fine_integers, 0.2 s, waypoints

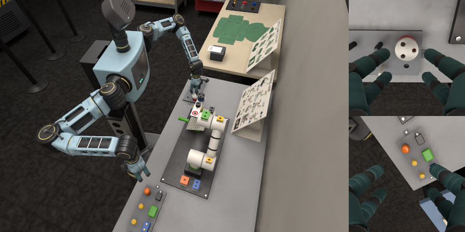R 220 -460 1075, 0 0 -100, 76 -64 0, 58, tips 18 -37 131, 19 37 131, -19 37 131, -19 -37 131. L 366 281 854, 0 0 -100, -16 -99 0, 43, tips 19 30 131, 19 -30 131, -19 -30 131, -19 30 131. Base. Camera 486 -736 1896, -17 58 -80, 98 21 -6
21968,-45968,107495,-28466,-13245,-77,5800,1847,-3716,13068,1857,3704,13060,-1857,3733,13054,-1857,-3707,13062,36582,28149,85425,31275,-2511,37,4296,1860,2966,13095,1857,-2950,13085,-1857,-2952,13067,-1857,3012,13096,0,0,0

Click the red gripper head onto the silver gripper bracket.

21982,-45969,107484,-28474,-13247,-70,5805,1847,-3771,13067,1857,3709,13065,-1857,3815,13058,-1857,-3773,13063,36561,28094,81293,31277,-2516,26,4291,1856,2961,13099,1857,-3024,13079,-1857,-3023,13060,-1857,3003,13102,1,-1,0
